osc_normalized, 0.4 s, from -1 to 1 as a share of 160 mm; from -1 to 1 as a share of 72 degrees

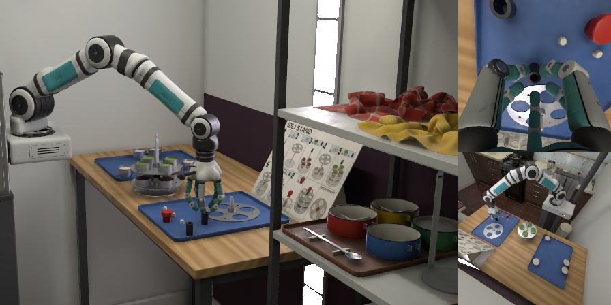R 472 -510 61, 0 0 -100, 59 81 0, 36, tips 0 -26 146, 24 -8 146, 15 21 147, -15 21 146, -25 -8 146. Base. Camera -348 -2233 707, 45 86 -24, 89 -46 2

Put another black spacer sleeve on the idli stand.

[-0.002, -0.001, -0.138, 0.000, 0.000, 0.000, 0.67, 0.000, 0.033, -0.003, -0.028, 0.010, -0.004, -0.021, -0.026, -0.001, 0.012, -0.026, 0.000, 0.026, 0.006, 0.000, 0.000, 0.000, 0.000]
